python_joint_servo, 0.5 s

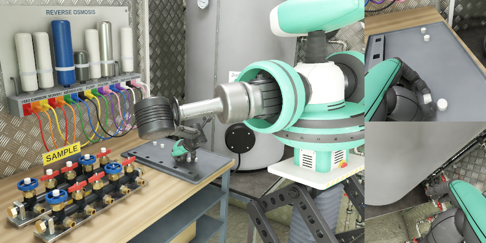R joints 75 122 -17 138 110 -94 56, 264 -355 400, -1 0 -100, 88 -48 -1, 96, tips 15 -12 123, 21 106 124, 4 106 125, -13 107 122, -28 104 102. L joints 83 70 -113 129 9 -46 128, 443 157 19, 18 -48 -86, -94 -34 0, 5, tips 15 -31 125, 16 -60 126, 6 -43 74, -10 -40 66, -22 -39 60. Torso joints 248. Base. Camera -539 911 597, 76 -56 -32, -59 -81 1
right.servo_j([1.314, 2.129, -0.288, 2.411, 1.920, -1.644, 0.973])
right.gripper.move(0.096)
right.move_thumb(0.015, -0.012, 0.123)
right.move_index(0.021, 0.106, 0.124)
right.move_middle(0.004, 0.106, 0.125)
right.move_ring(-0.013, 0.107, 0.122)
right.move_little(-0.028, 0.104, 0.102)
left.servo_j([1.445, 1.223, -1.972, 2.251, 0.162, -0.808, 2.227])
left.gripper.move(0.005)
left.move_thumb(0.015, -0.031, 0.125)
left.move_index(0.016, -0.060, 0.126)
left.move_middle(0.006, -0.043, 0.074)
left.move_ring(-0.010, -0.040, 0.066)
left.move_little(-0.022, -0.039, 0.060)
torso.move(0.248)
base.move(0.000, 0.000, 0.000)

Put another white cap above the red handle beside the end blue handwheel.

right.servo_j([1.316, 2.130, -0.289, 2.411, 1.920, -1.644, 0.973])
left.servo_j([1.478, 1.249, -1.955, 2.289, 0.224, -0.825, 2.181])
left.gripper.move(0.000)
left.move_thumb(0.015, -0.038, 0.123)
left.move_index(0.017, -0.053, 0.124)
left.move_middle(0.007, -0.044, 0.069)
left.move_ring(-0.010, -0.040, 0.062)
left.move_little(-0.021, -0.039, 0.056)
